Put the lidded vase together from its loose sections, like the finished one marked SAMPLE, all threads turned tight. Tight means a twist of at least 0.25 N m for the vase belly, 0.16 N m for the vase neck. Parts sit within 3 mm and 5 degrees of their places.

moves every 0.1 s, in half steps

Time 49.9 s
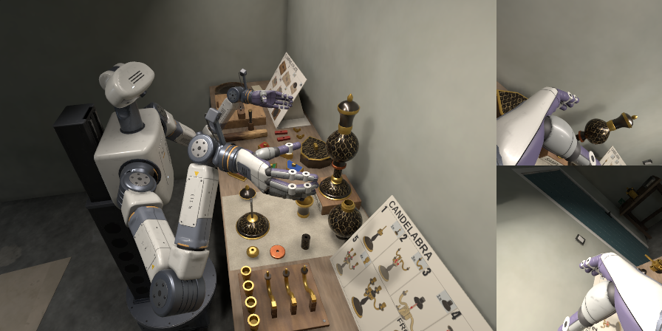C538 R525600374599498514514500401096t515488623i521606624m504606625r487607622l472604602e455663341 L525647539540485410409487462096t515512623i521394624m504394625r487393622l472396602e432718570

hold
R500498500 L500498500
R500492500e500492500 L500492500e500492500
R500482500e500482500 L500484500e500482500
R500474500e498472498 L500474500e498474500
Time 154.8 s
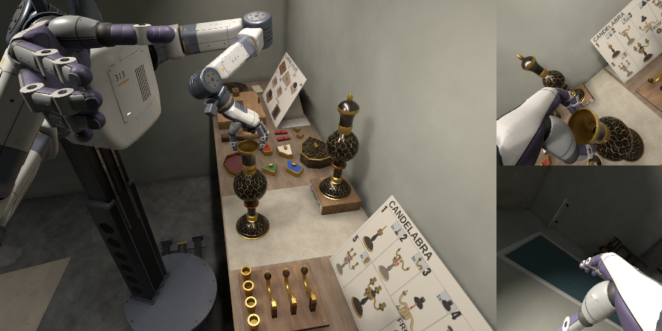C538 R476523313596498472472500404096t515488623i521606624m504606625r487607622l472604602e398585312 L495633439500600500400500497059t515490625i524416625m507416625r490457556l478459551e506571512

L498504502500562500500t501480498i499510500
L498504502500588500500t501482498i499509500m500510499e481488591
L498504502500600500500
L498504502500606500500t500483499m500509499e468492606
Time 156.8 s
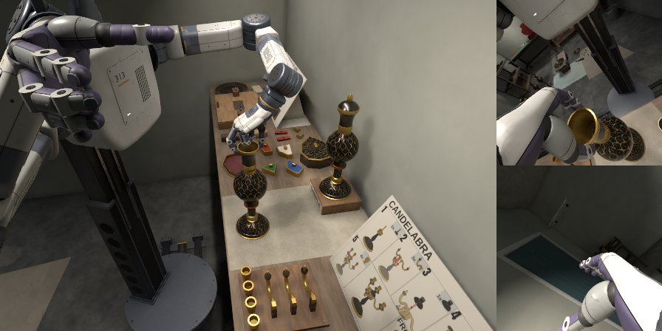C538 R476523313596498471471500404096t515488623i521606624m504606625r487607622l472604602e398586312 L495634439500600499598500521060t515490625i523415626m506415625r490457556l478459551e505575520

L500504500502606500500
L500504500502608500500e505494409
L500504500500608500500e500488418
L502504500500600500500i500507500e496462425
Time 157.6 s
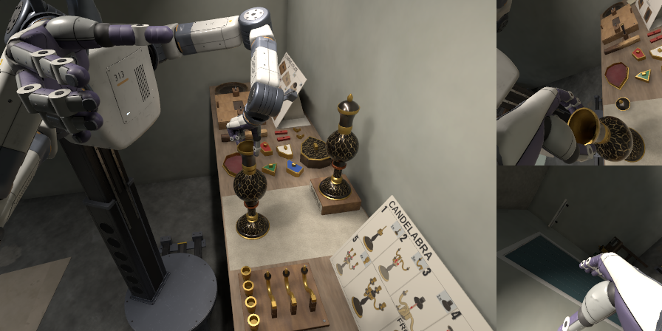C538 R475523313596498471471500404096t515488623i521606624m504606625r487607622l472604602e398585312 L495634439500600500558500419060t516491625i524416626m507416625r490457556l478459551e505566494

L502504502500502500500
hold
L500500500
hold
hold
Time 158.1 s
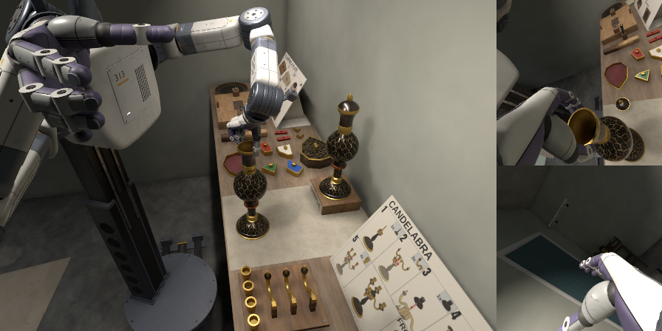C538 R476523313596498472472500404096t515488623i521606624m504606625r487607622l472604602e398585312 L495634439500600500558500419060t515491625i524416626m507415625r490457556l478459551e505566494

hold
L500500500
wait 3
L500502502500496500500t500486499i499507499m500508499
L500504502500488500500t500494500i499503500m500503500
L502504502500464500500t500501500i500499500m500499500
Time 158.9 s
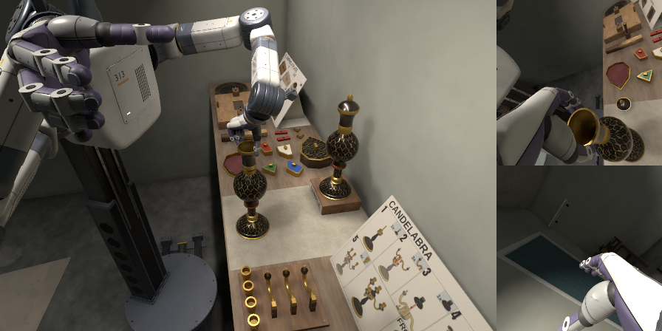C538 R476523313596498472472500404096t515488623i521606624m504606625r487607622l472604602e398585312 L495634439500600500563500422061t515492625i524416626m507415626r490457556l478459551e505566494

L502502500500438500500t501502500i500497500m500497500e504508532
L500502500500414500500t501504500i500496500m500496500
L500500502500400500500e503504569
L500498502498394500500m500497500r500501501l500500501
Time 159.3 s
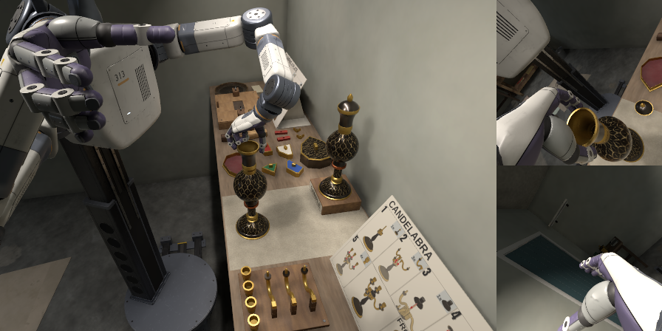C538 R476523313596498472472500404096t515488623i521606624m504606625r487607622l472604602e397585312 L495634439500600500592500462068t515495625i524412626m507411626r490457556l478459551e506568503

L500498502498394500500t500501500i500499500r500502504l500501504e495498591
L498498502498394500500m500499500r500501503l500501503e489490592
L500498502500394500500r500502506l501502505
L500498500500394500500r500501504l501500503e479480590
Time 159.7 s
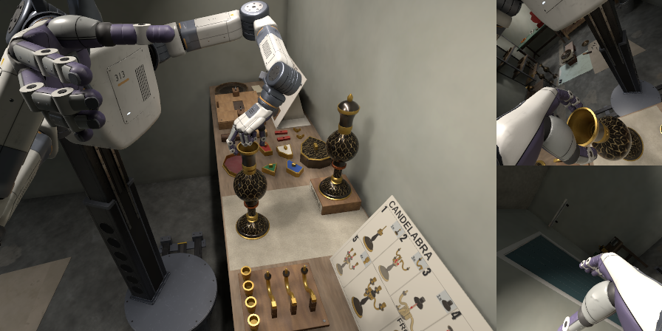C538 R476523313596498472472500404096t515488623i521606624m504606625r487607622l472604602e398585312 L496634440500600501591499542071t515496625i524411626m507410626r490459561l478460556e504566521

L498500500498394500500i500499500r500500504l500500503
L498500500498394500500r500500502l500500502e470464575
L498500500498398500500r500500502
L498498500498410500500r500500502e469428530
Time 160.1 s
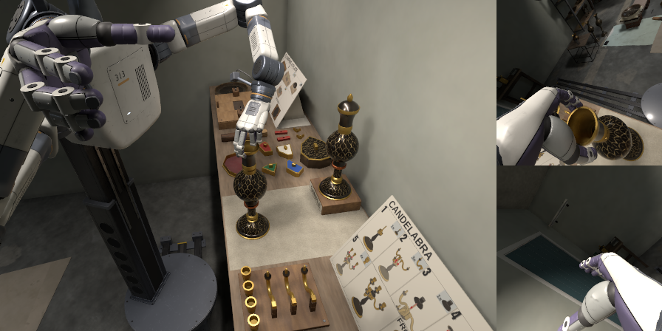C538 R476523313596498472472500404096t515488623i521606624m504606625r487607622l472604602e398585312 L496634440500600500541500591071t515496625i524410626m507410626r490459564l478460558e499559535

L498498498498422500500r500500502l501500501
L500500498500430500500
L500500498500446500500
L500498498500464500500
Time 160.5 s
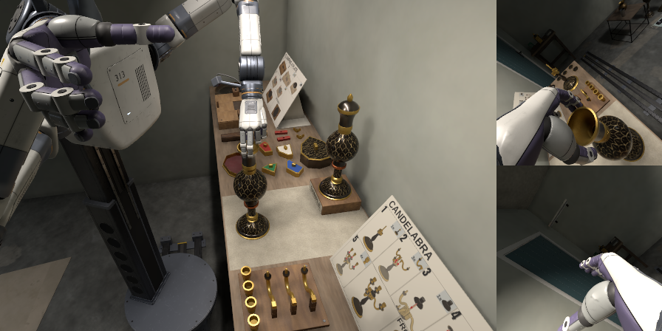C538 R476523313596498472472500404096t515488623i521606624m504606625r487607622l472604602e398585312 L495634440500600500503500600071t515496625i524410626m507410626r490459566l479460559e493540532

L500498498500474500500e473418436
L498500502500476500500e478442451
L496502503500478502500e493484487
L498500500500478502500
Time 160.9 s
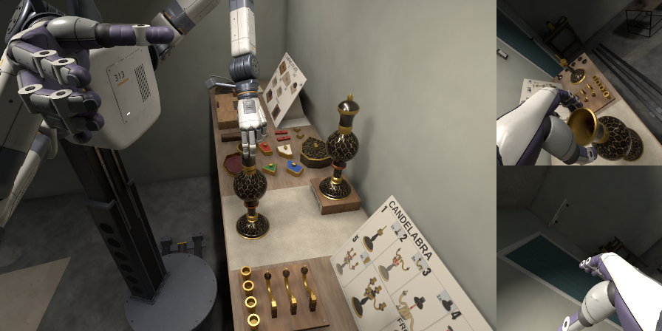C538 R476523313596498472472500404096t515488623i521606624m504606625r487607622l472604602e398585312 L495634440500600500486500599071t515496625i524410626m507410626r490459566l479460559e489530524

L502500500500476500500
L504500501500476498500
L502500502500476500500
L500500498500458500500
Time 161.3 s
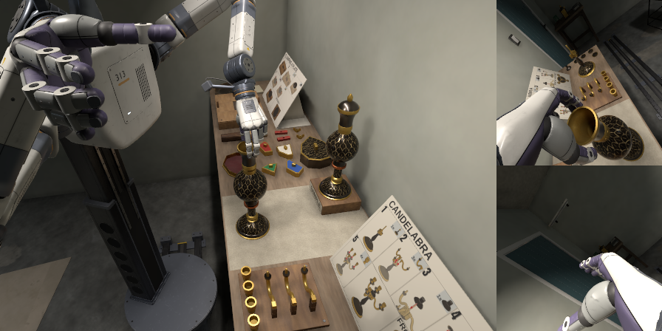C538 R476523313596498472472500404096t515488623i521606624m504606625r487607622l472604602e398585312 L495634440500600500468500595071t515496625i524410626m507410626r490459566l479460559e493539531

L497500496502430500500e525554503
L500500498500406500500
L502498498500396500500e530522435
L502500498500394500500
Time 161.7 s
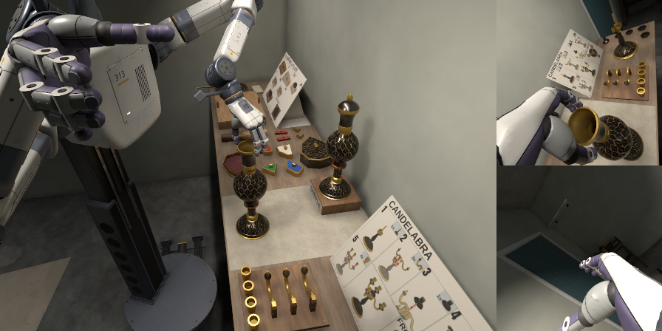C538 R476523313596498471471500404096t515488623i521606624m504606625r487607622l472604602e398585312 L495633440499600500418500558071t515496625i524410626m507410626r490459566l479460559e498548528

L500500498500394500500e521498388
L498502498502400498500
L498502498502410500500
L498502500502436500500
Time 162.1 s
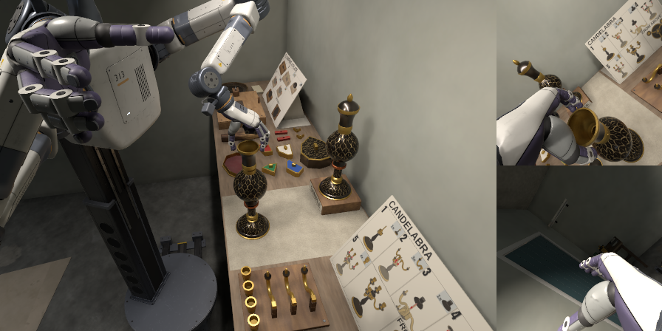C538 R476523313596498471471500404096t515488623i521606624m504606625r487607622l472604602e398585312 L495634439500600499400500497071t515496625i524410626m507410626r490459566l479460559e502549508

L500502502502466502500
hold
L500500502
hold
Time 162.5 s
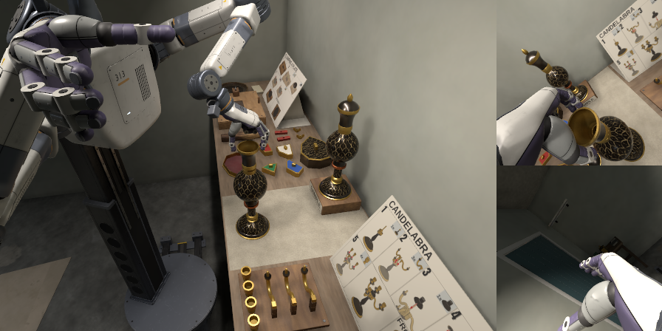C538 R476523313596498472472500404096t515488623i521606624m504606625r487607622l472604602e398585312 L495634439500600500401500488071t515496625i524410626m507410626r490459566l479460559e502550504

Lt500496500i500503500m500505500
L500500498500502500500
L500500500500504500500t500496500m500505500
L500500500500508500500t499496500i500503500m499500500e496492503
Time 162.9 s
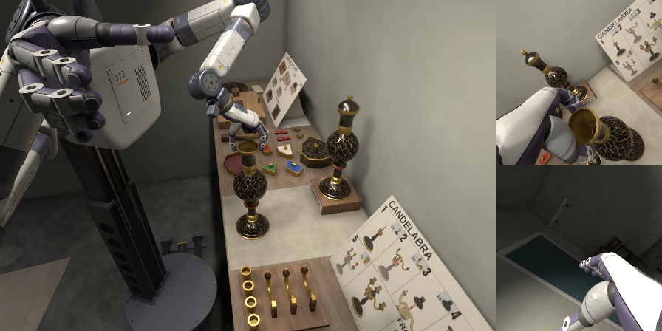C538 R476523313596498472472500404096t515488623i521606624m504606625r487607622l472604602e398585312 L495634439500600500401500490064t516492625i524413626m507414626r490459566l479460559e502550504

L500500500500512500500
L500500500500520500500t499501500i500498500m500501500
L500502500500532500500t500495500i500501500m500504500r500500499
L500502502500552500500t500490500i499504500m500506499r500500497l500500498
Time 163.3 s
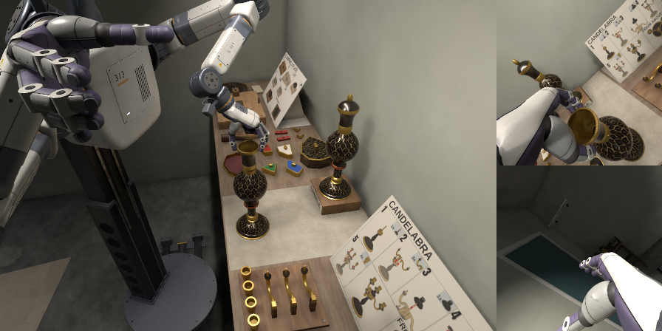C538 R476523313596498472472500404096t515488623i521606624m504606625r487607622l472604602e398585312 L495634439500600500400500507063t516491625i524413626m506414626r490459566l479460559e501549507

L500502502500574500500t501485499i499506500m500508499e492498575
L500500502500594500500r500500497l501500497e484494597
L500500502498604500500t500485499i500506500m500508499r500500497
L500500502498610500500l501500498e471492599
